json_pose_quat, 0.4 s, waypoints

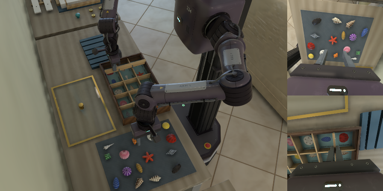R 438 -159 75, 0 0 -100, 0 -100 0, 5. L 463 361 163, 0 0 -100, 100 0 0, 50. Base. Camera 687 898 1198, -23 -57 -79, -93 37 0
{"right": {"position": [0.438, -0.159, 0.075], "rotation": [0.001, 1.000, -0.001, 0.002], "gripper": 0.005}, "left": {"position": [0.463, 0.361, 0.163], "rotation": [0.000, -0.706, -0.708, 0.000], "gripper": 0.050}, "base": [0.000, 0.000, 0.000]}

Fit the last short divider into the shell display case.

{"right": {"position": [0.438, -0.160, 0.072], "rotation": [0.000, 1.000, -0.001, 0.011], "gripper": 0.000}, "left": {"position": [0.463, 0.360, 0.163]}}
